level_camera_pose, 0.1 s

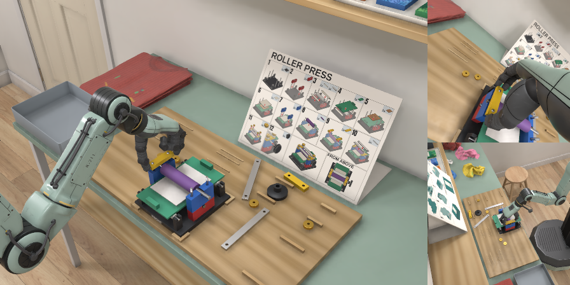R -176 823 980, 1 100 -1, 69 0 72, 74, tips 19 10 149, 31 102 150, 8 103 150, -13 52 68. Base. Camera 965, -3 62 78, 100 4 0
R456706495501600499569500572074t500500500i500500500m500500500r500500500 B500500500

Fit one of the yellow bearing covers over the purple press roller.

R456708495501600499569500572059t501511500i499494500m500495500
